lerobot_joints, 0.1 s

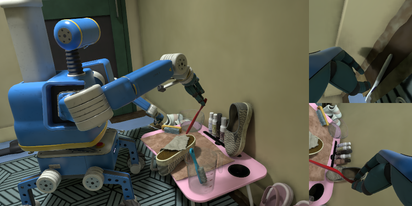R joints 88 84 -67 112 102 -49 -33, 585 -180 582, 50 -10 -86, 26 96 4, 2, tips 15 35 125, 17 58 126, 7 45 63. L joints 8 68 -47 63 17 -43 67, 377 717 63, -31 39 -87, -79 -62 0, 12, tips 15 -28 124, 15 -66 125, 6 -44 74. Torso joints 15. Base. Camera 428 -1040 918, -3 93 -36, 100 1 -7
{"right_j1.pos": 87.8, "right_j2.pos": 83.9, "right_j3.pos": -67.2, "right_j4.pos": 112.0, "right_j5.pos": 102.2, "right_j6.pos": -48.6, "right_j7.pos": -33.2, "right_grip.pos": 2, "right_thumb_x.pos": 14.7, "right_thumb_y.pos": 34.5, "right_thumb_z.pos": 124.5, "right_index_x.pos": 16.8, "right_index_y.pos": 57.7, "right_index_z.pos": 125.9, "right_middle_x.pos": 6.7, "right_middle_y.pos": 45.1, "right_middle_z.pos": 62.7, "left_j1.pos": 8.2, "left_j2.pos": 67.7, "left_j3.pos": -46.9, "left_j4.pos": 63.1, "left_j5.pos": 16.6, "left_j6.pos": -42.7, "left_j7.pos": 67.3, "left_grip.pos": 12, "left_thumb_x.pos": 15.0, "left_thumb_y.pos": -27.7, "left_thumb_z.pos": 124.2, "left_index_x.pos": 15.2, "left_index_y.pos": -65.7, "left_index_z.pos": 125.2, "left_middle_x.pos": 6.3, "left_middle_y.pos": -43.5, "left_middle_z.pos": 74.4, "t1.pos": 15.0, "forward.pos": 0.0, "left.pos": 0.0, "turn_left.pos": 0.0}

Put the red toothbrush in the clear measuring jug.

{"right_j1.pos": 83.3, "right_j2.pos": 93.0, "right_j3.pos": -64.3, "right_j4.pos": 113.8, "right_j5.pos": 104.9, "right_j6.pos": -44.4, "right_j7.pos": -43.2, "right_grip.pos": 1, "right_thumb_x.pos": 16.7, "right_thumb_y.pos": 48.3, "right_thumb_z.pos": 120.4, "right_index_x.pos": 18.6, "right_index_y.pos": 43.6, "right_index_z.pos": 120.8, "right_middle_x.pos": 6.6, "right_middle_y.pos": 45.3, "right_middle_z.pos": 63.4, "left_j1.pos": 8.2, "left_j2.pos": 67.7, "left_j3.pos": -46.9, "left_j4.pos": 63.0, "left_j5.pos": 16.7, "left_j6.pos": -42.7, "left_j7.pos": 67.3, "left_grip.pos": 13, "left_thumb_x.pos": 14.9, "left_thumb_y.pos": -27.6, "left_thumb_z.pos": 124.2, "left_index_x.pos": 15.4, "left_index_y.pos": -66.3, "left_index_z.pos": 125.6, "left_middle_x.pos": 6.2, "left_middle_y.pos": -43.5, "left_middle_z.pos": 74.2, "t1.pos": 14.9, "forward.pos": 0.0, "left.pos": 0.0, "turn_left.pos": 0.0}
